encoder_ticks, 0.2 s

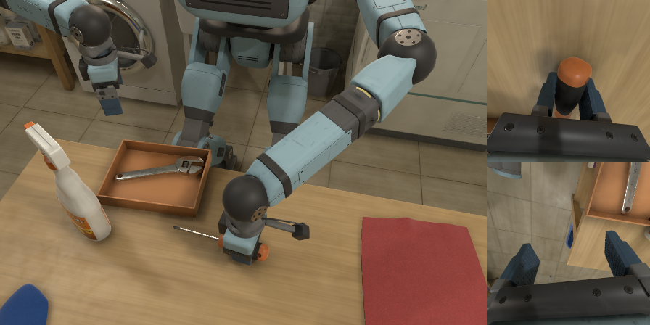R joints 92 45 -94 116 90 -87 -43, 509 -196 146, 0 0 -100, 91 41 0, 94. L joints 87 19 -103 59 -85 77 -57, 763 171 35, -1 0 -100, 99 -12 -1, 33. Torso joints 263. Camera 1123 249 748, -62 -14 -77, -22 97 0
3100,2559,976,3370,3076,1058,1560,94,3037,2267,873,2723,1080,2919,1399,33,263

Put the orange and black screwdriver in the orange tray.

3100,2559,976,3370,3076,1058,1560,94,3072,2273,884,2761,1090,2950,1469,0,263
